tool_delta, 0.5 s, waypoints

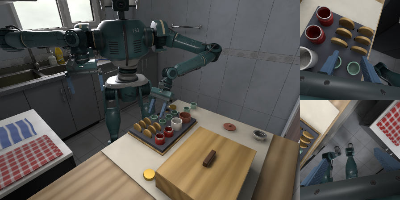R -277 289 636, 0 100 0, -98 0 -22, 110. L 18 446 677, -34 83 -44, -83 -5 55, 52. Base. Camera 534, -1 48 88, 100 3 0

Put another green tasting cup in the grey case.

R500500500 L432440446519469450497 B500500500
